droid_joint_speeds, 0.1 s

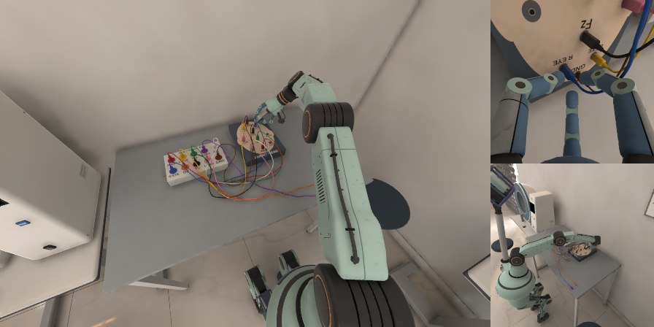R joints 25 57 42 45 74 -98, 679 -146 84, 31 55 -78, 40 67 63, 23, tips 0 -20 147, 17 10 146, -17 10 146. Torso joints 208. Base. Head -22 52. Camera 46 182 629, 57 -23 -79, -37 -93 0

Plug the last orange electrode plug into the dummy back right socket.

[0.07, -0.13, 0.13, -0.10, 0.08, -0.10, 0.83, 0.000, 0.000, 0.000, 0.000, 0.000, 0.000, 0.000, 0.000, 0.000, 0.000, 0.000, 0.000, 0.00, 0.00, 0.00]
